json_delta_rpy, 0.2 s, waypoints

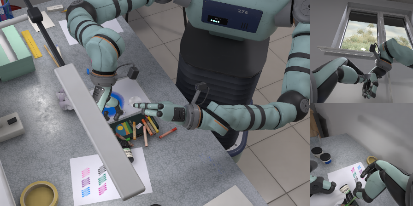R 674 -216 163, -5 43 -90, 85 -46 -27, 7, tips 15 26 90, 15 54 92, 6 37 62. L 646 -158 227, -6 -97 -22, -71 19 -67, 0, tips 13 -36 105, 14 -46 106, 5 -38 53. Camera 1223 18 963, -62 -15 -77, -28 96 4

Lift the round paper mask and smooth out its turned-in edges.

{"right": {"position": {"x": 3.6, "y": 1.4, "z": -1.3}, "rotation": {"roll": 1.6, "pitch": 2.9, "yaw": 0.1}, "grip": 0.09, "thumb": {"thumb_x": 0.0, "thumb_y": -0.9, "thumb_z": 0.5}, "index": {"index_x": -0.2, "index_y": 0.2, "index_z": 0.2}, "middle": {"middle_x": 0.0, "middle_y": 0.1, "middle_z": 0.2}}, "left": {"position": {"x": 2.6, "y": 1.9, "z": -4.2}, "rotation": {"roll": -1.5, "pitch": -4.6, "yaw": 2.0}, "thumb": {"thumb_x": 4.6, "thumb_y": -35.1, "thumb_z": -19.9}, "index": {"index_x": 8.0, "index_y": 35.3, "index_z": -22.1}, "middle": {"middle_x": 0.0, "middle_y": 0.0, "middle_z": -0.1}}}
